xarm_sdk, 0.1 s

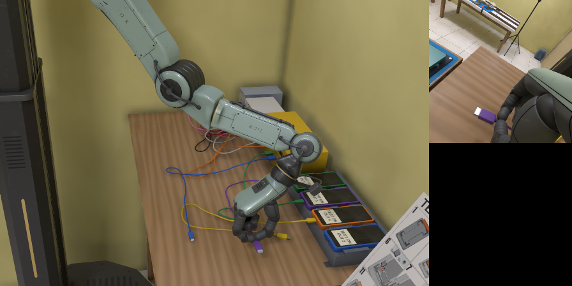R 444 -380 40, 2 -11 -99, -100 0 -2, 0, tips 22 47 129, 25 64 131, 8 53 84, -13 49 74. Base. Camera 127 -1262 830, 20 85 -49, 98 -20 5
arm.set_servo_cartesian([443.9, -380.3, 40.4, -178.8, -6.2, -90.2])
arm.set_gripper_position(0)
arm.move_thumb(22.1, 46.7, 128.9)
arm.move_index(24.9, 64.2, 131.0)
arm.move_middle(8.1, 52.5, 84.0)
arm.move_ring(-13.3, 48.7, 74.4)
base.move(0.0, 0.0, 0.0)

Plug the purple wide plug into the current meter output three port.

arm.set_servo_cartesian([451.8, -363.9, 51.5, -178.4, -6.9, -85.6])
arm.move_thumb(23.0, 51.3, 126.7)
arm.move_index(25.3, 60.6, 128.9)
arm.move_middle(8.0, 52.5, 84.4)
arm.move_ring(-13.3, 48.7, 74.8)
